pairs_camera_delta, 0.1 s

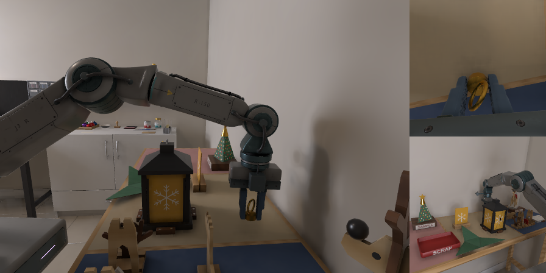R 109 183 509, -4 98 20, 100 4 -3, 27. Camera 327, 3 -98 -20

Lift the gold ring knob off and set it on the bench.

position x=-1 y=+3 z=+1 rotation rx=+0.0 ry=-0.1 rz=+0.0 grip=-27
